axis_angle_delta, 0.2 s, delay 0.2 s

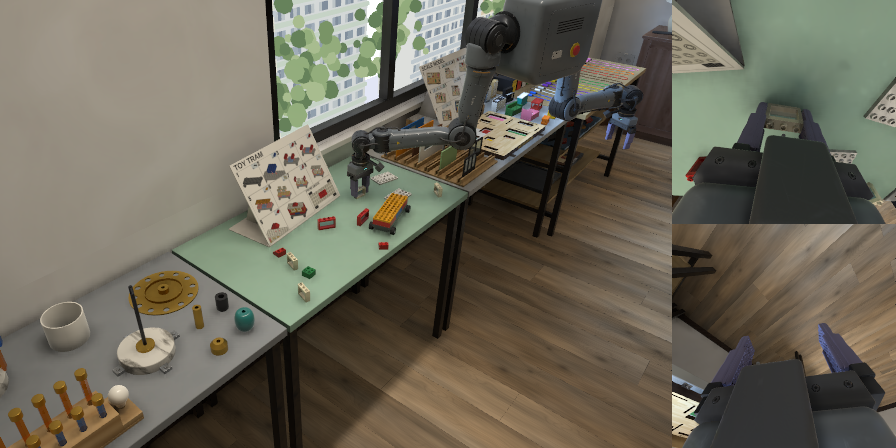R -56 -603 77, 0 0 -100, -97 26 0, 94. L 308 530 24, 0 0 -100, 11 -99 0, 48. Base. Camera -1162 1673 1080, 69 -48 -54, -57 -82 0

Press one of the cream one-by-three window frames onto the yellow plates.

right position: 0.0 0.0 0.0
left position: 0.0 0.0 0.0; gripper: 3.7
base: 0.0 0.0 0.0
